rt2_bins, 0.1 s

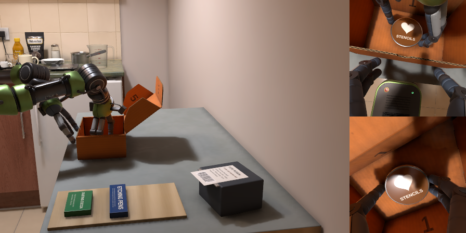R 478 14 22, 0 0 -100, -39 -92 0, 82, tips 0 -52 145, 12 47 147, -12 48 147. L 375 3 54, 50 -1 -87, 6 -100 4, 100, tips 0 59 145, 12 -58 146, -12 -58 147. Base. Camera 522 -1218 444, 15 95 -27, 99 -16 0

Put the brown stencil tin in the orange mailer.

0 128 128 128 128 128 128 60 128 127 128 128 131 128 128 130 128 128 128 128 128 128 128 52 128 128 128 128 128 128 128 128 128 128 128 128
